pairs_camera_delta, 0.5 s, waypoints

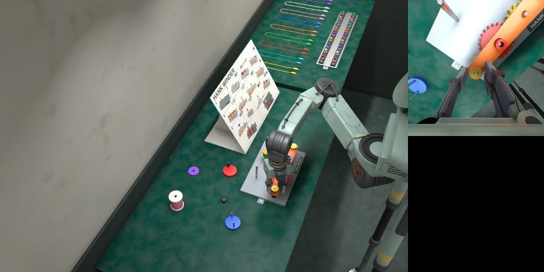R 263 189 1580, 6 68 73, 97 -20 11, 35. Base. Camera 1361, -6 -68 -73

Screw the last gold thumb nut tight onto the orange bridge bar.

position x=+0 y=+0 z=+0 rotation rx=-3.9 ry=-44.6 rz=-47.4 | base forward=+0 left=+0 turn_left=+0.0
